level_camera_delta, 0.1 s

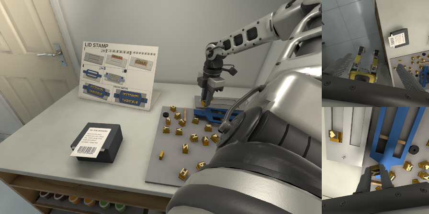R 195 339 525, -1 100 0, 33 0 -94, 21. L -271 3 155, 0 100 0, 58 0 82, 110. Base. Head -55 35. Camera 1279, 0 58 82, 100 0 0

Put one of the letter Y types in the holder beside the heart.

R537500544500522499491 L500500500 B500500500
